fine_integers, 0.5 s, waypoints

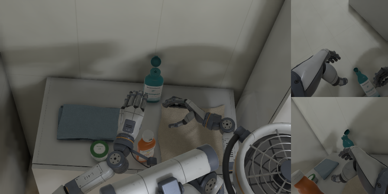R 351 -383 132, 51 79 -34, 86 -45 23, 70, tips 15 4 124, 21 89 126, 4 89 125, -13 89 122, -27 91 108. L 373 -245 307, 45 -74 -49, -26 42 -87, 70, tips 15 -4 124, 21 -89 126, 4 -90 125, -12 -90 122, -28 -91 108. Camera -162 386 1625, 35 -42 -83, -69 -72 8
35091,-38279,13222,-18419,-13267,-14896,7014,1490,412,12434,2052,8927,12567,413,8925,12513,-1283,8945,12194,-2736,9118,10846,37322,-24490,30662,-6827,24139,-14078,7027,1474,-408,12426,2097,-8907,12566,416,-8963,12529,-1234,-8998,12153,-2796,-9144,10848

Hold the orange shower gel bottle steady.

31324,-29538,10314,-15880,-14569,-13071,7017,1531,366,12439,2057,8944,12567,417,8941,12515,-1280,8961,12194,-2733,9114,10847,37310,-24488,30669,-6826,24133,-14080,6971,1481,-415,12428,2093,-8925,12565,414,-8898,12552,-1238,-8981,12153,-2799,-9111,10858
